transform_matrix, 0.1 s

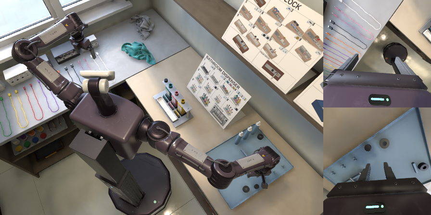R 221 -703 871, 0 1 -100, -49 87 1, 38. L 398 442 1180, 0 0 -100, 0 -100 0, 110. Base. Camera -271 -475 2190, 44 28 -86, 44 -89 -6
right matrix: -0.871 -0.491 0.000 0.221 -0.491 0.871 0.011 -0.703 -0.006 0.009 -1.000 0.871; gripper: 0.038
left matrix: 1.000 0.001 -0.002 0.398 0.001 -1.000 -0.001 0.442 -0.002 0.001 -1.000 1.180; gripper: 0.110
base: 0.000 0.000 0.000

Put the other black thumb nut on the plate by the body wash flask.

right matrix: -0.724 -0.690 0.001 0.202 -0.690 0.724 0.001 -0.743 -0.002 0.001 -1.000 0.858
left matrix: 1.000 0.001 -0.002 0.398 0.001 -1.000 -0.001 0.441 -0.002 0.001 -1.000 1.180
